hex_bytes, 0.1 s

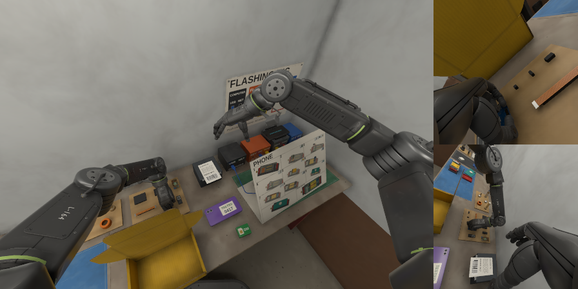R 49 362 374, 0 100 0, -99 0 15, 81, tips 13 -10 103, 18 89 104, 3 90 105, -11 90 102, -24 88 86. L -229 731 309, 1 100 -3, -44 3 90, 9, tips 14 -24 90, 15 -55 91, 5 -36 63, -8 -34 56, -18 -33 50. Base. Camera 1505, 0 72 69, 100 0 0

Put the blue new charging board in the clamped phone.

800800800800800800000800800800800800800800800800800800800800800800800800800800800800E47800800800800800800800800800800800800800800800800800800
